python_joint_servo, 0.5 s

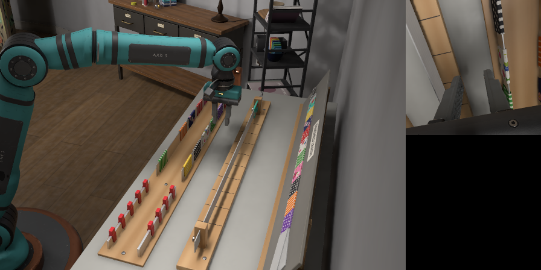R joints -49 15 82 0 83 -60, 554 571 106, 0 0 -100, -94 -33 0, 30. Camera 1203 -444 799, -49 69 -53, 81 59 2
arm.servo_j([-0.858, 0.266, 1.424, 0.002, 1.443, -1.047])
arm.gripper.move(0.030)

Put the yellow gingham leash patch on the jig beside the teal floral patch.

arm.servo_j([-0.714, 0.091, 1.661, -0.001, 1.386, -1.188])
